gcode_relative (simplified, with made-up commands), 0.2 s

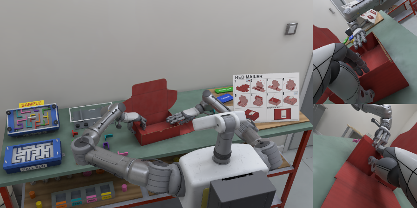R 715 -92 -3, -9 47 -88, -11 87 48, 40, tips 30 104 101, 29 155 104, 5 166 110, -19 156 106. L 687 183 61, 6 -27 -96, -20 94 -27, 40, tips 14 -24 133, 25 -79 135, 6 -83 135, -11 -78 131. Base. Camera -761 494 1274, 79 -23 -57, -27 -96 1

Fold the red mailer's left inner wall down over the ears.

T1 G91 G1 X0.0 Y0.0 Z0.0 A0.0 B0.0 C0.0 S23.6
T1 M100 (thumb) -0.2 0.2 1.3
T1 M100 (index) -0.9 0.1 -0.9
T2 G91 G1 X0.3 Y2.3 Z-7.1 A1.2 B0.4 C-2.0 S32.2
T2 M100 (thumb) 1.5 -4.1 -0.3
T2 M100 (index) 0.1 3.3 -0.3
T2 M100 (middle) 0.0 2.6 -0.2
